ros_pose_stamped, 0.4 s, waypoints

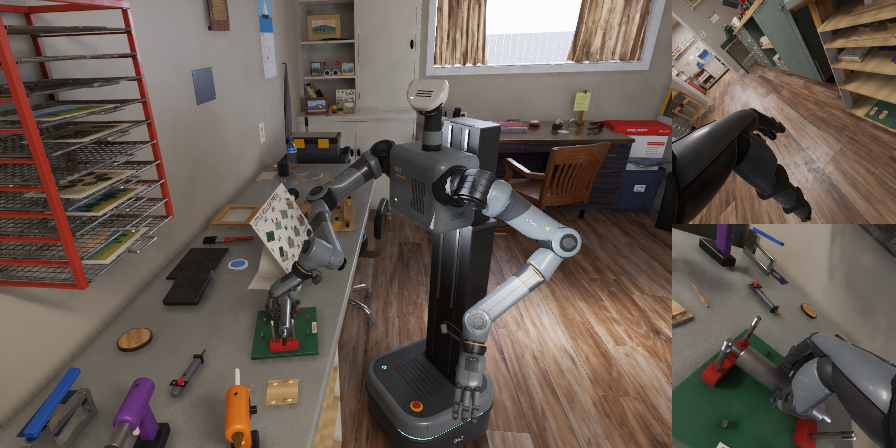R 616 69 817, 1 1 -100, 94 -34 0, 26, tips 17 26 124, 25 68 125, 6 68 124, -14 67 121. L 240 435 633, 0 0 -100, -71 -70 1, 96, tips 17 13 122, 29 -106 123, 6 -107 125, -18 -107 121. Base. Camera 902 1078 1568, -38 -83 -41, -90 43 -4
right_pose: {position: {x: 0.6157, y: 0.0691, z: 0.8171}, orientation: {x: -0.817, y: -0.577, z: -0.007, w: 0.002}}
right_gripper: {position: 0.0255}
right_thumb: {thumb_x: 0.0169, thumb_y: 0.0257, thumb_z: 0.1237}
right_index: {index_x: 0.0254, index_y: 0.0676, index_z: 0.1246}
right_middle: {middle_x: 0.0056, middle_y: 0.0678, middle_z: 0.1244}
right_ring: {ring_x: -0.0144, ring_y: 0.0674, ring_z: 0.1209}
left_pose: {position: {x: 0.2402, y: 0.4353, z: 0.6335}, orientation: {x: 0.923, y: -0.385, z: 0.000, w: 0.003}}
left_gripper: {position: 0.0960}
left_thumb: {thumb_x: 0.0169, thumb_y: 0.0127, thumb_z: 0.1219}
left_index: {index_x: 0.0291, index_y: -0.1060, index_z: 0.1235}
left_middle: {middle_x: 0.0056, middle_y: -0.1069, middle_z: 0.1246}
left_ring: {ring_x: -0.0180, ring_y: -0.1070, ring_z: 0.1210}
base: {forward: 0.0000, left: 0.0000, turn_left: 0.000}

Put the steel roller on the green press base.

right_pose: {position: {x: 0.6154, y: 0.0685, z: 0.8112}, orientation: {x: -0.818, y: -0.575, z: -0.005, w: 0.002}}
right_gripper: {position: 0.0104}
right_thumb: {thumb_x: 0.0197, thumb_y: 0.0577, thumb_z: 0.1118}
right_index: {index_x: 0.0244, index_y: 0.0497, index_z: 0.1186}
right_middle: {middle_x: 0.0056, middle_y: 0.0593, middle_z: 0.1214}
right_ring: {ring_x: -0.0144, ring_y: 0.0624, ring_z: 0.1194}
left_pose: {position: {x: 0.2395, y: 0.4351, z: 0.6340}, orientation: {x: 0.923, y: -0.385, z: 0.000, w: 0.002}}
base: {forward: 0.0000, left: -0.0001, turn_left: 0.000}
